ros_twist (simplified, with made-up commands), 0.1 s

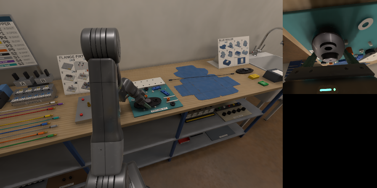R 453 -353 36, -10 -61 -79, 98 -17 1, 88. Camera -92 -39 627, 69 -35 -63, -45 -89 0

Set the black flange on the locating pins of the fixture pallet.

twist: {linear: {x: 0.002, y: -0.004, z: 0.077}, angular: {x: 0.00, y: 0.00, z: 0.00}}
gripper: {position: 0.077}
